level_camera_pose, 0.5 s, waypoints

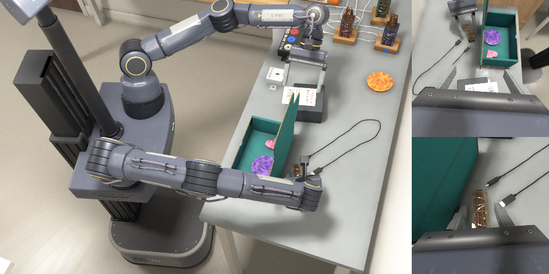R 121 1332 676, -2 75 66, 100 0 2, 58. L 152 1156 918, -24 77 -59, -93 0 38, 100. Base. Camera 2178, -12 83 54, 99 14 0
R530833419498575566600500502058 L538789480476577441407500538100 B500500500

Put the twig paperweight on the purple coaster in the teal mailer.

R530833419498575567600500502018
